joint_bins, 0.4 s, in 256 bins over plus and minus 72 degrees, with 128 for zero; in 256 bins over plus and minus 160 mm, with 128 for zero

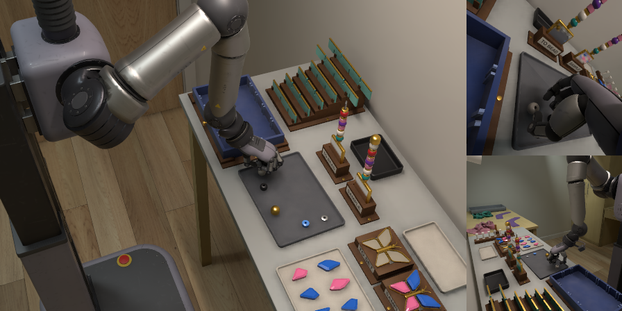R joints 123 -6 13 126 51 45 -5, 412 -126 24, 0 0 -100, 82 -57 0, 13, tips 14 21 90, 14 58 92, 5 37 62, -8 34 55. Torso joints 811. Base. Camera -2 -937 1088, 26 61 -75, 92 -39 0

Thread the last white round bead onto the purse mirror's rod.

123 128 127 125 126 130 130 43 128 128 128 128 128 128 128 128 128 128 128 128 128 128 128 128
